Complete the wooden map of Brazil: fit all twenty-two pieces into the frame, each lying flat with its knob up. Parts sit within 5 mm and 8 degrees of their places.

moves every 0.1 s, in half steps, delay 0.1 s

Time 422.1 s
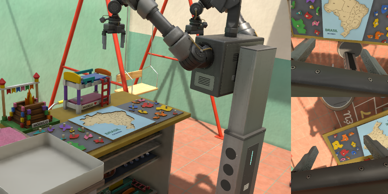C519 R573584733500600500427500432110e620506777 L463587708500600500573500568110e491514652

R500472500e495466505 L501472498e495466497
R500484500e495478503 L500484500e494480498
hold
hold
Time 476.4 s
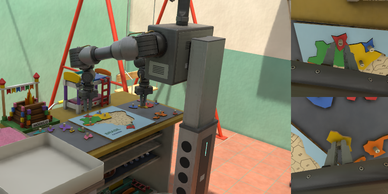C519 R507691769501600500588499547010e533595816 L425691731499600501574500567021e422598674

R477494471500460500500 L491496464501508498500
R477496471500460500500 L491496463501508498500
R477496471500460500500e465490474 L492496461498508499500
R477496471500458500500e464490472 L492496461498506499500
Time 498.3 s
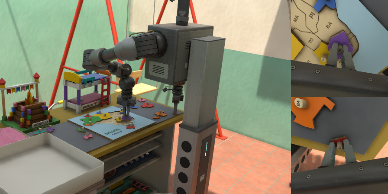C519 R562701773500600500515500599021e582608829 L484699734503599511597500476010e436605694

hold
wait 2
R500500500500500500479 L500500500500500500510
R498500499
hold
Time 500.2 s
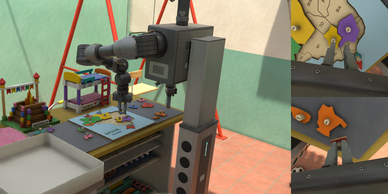C519 R544690771500600500488500599011e557600827 L475690721502600509597500475020e426597684

R385494482500464500500e407478467 L443496412e454482415
R386494484500464500500e416476467 L444496415498502501500
R386496486499464502500e423478463 L442496414496502501500
R386498484499464502500e431484463 L442498414496504501500
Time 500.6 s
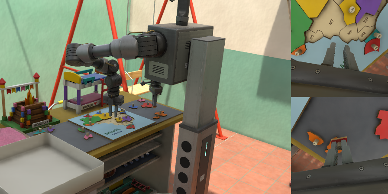C519 R521689768501600500464500593011e539596820 L463689704502600506596500473020e418594666

R386498484499464502500 L442500414496502501500
R384498484500464500500 L440500414496502501500
R384502484500464500500 L441502412496502501500
R386502484499464502500 L442502414498502501500
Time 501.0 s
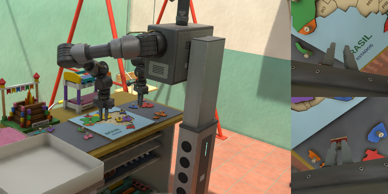C519 R498689764501600500441501581011e525593811 L451689686501600504596500471020e413591644

R386502486499464502500 L442504414498502501500
R388504487501464502500 L442504414496504501500
R398506485501466502500 L450506424e509482411
R424506490499468502500 L462506442498502501500
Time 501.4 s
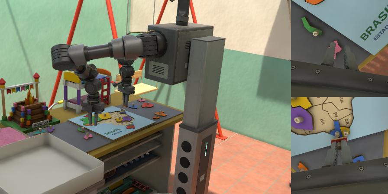C519 R475690761500600500423500564011e513591798 L440690669501600502595500469020e414588622

R452510495500476500500 L476510465498502501500
R477516500500486500500 L488516482
R494524500 L495520495
R500532500499498502500 L498522499
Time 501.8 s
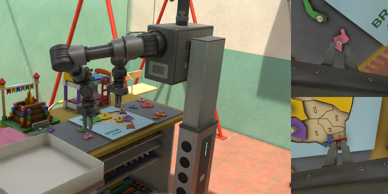C519 R468693761500600500416500554011e510593793 L437693664501600501595500468020e415588617

R500530500 L500518500
R500518500 L500512500
R500508500 L500508500
hold
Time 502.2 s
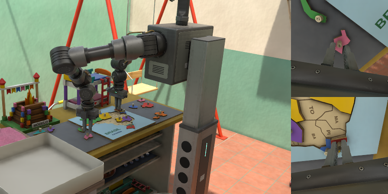C519 R468697760500600500416500554011e510595792 L436696664501600501595500468020e416590617

L501500502
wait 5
R502500501
hold
hold
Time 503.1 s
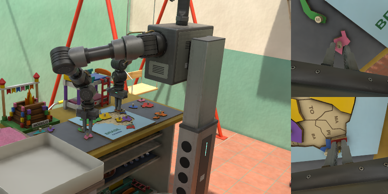C519 R469697760500600500416500554011e510596792 L437696664500600501595500468020e415590618

hold
R502500501500496500500 L501504498
R502500501500492500500 L500508500
R500502500500492500500 L500518500
R500506500 L500524500
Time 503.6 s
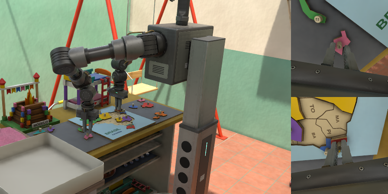C519 R469697761500600500414500551011e510595792 L436697664500600501595500468020e416591618

R500510500 L500524500
R500512500 L500518500
R500512500 L500510500
R502508501
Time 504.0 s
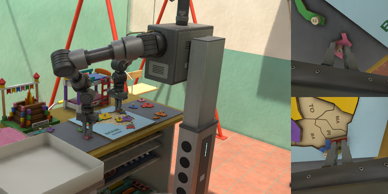C519 R469700760500600500414500550011e510597791 L436701664500600500595500468020e416594619

R500504500
hold
hold
R500500500500500500510 L500500500500500500479
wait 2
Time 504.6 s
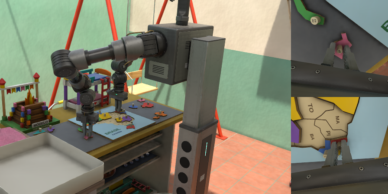C519 R469700761500600500414500550011e510597791 L436702664500600501595500468020e416594619

hold
R502498501 L500498500
R502488501 L500486500
R500474500 L500470500
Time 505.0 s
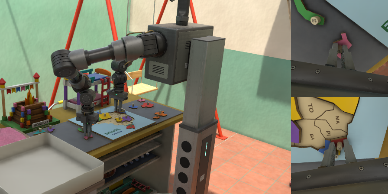C519 R469700760500600500414500550021e510597791 L436701664500600501595500468010e416593618

R500462500 L502456501
R503458503 L507448506500504500500e493468502
R510464511500502500500 L518458519500510500500e489474524
R513474520500504500500 L530472535498516499500
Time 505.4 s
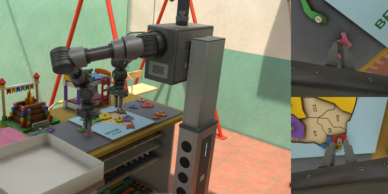C519 R469692761500600500414500551021e510592794 L437692665500600501594500467010e415588619

R523486531500506500500 L547486556498520499500
R528492541500506500500 L559490572500522500500
R534494544 L570492581500522500500
R534494544501504498500 L571494581500522500500
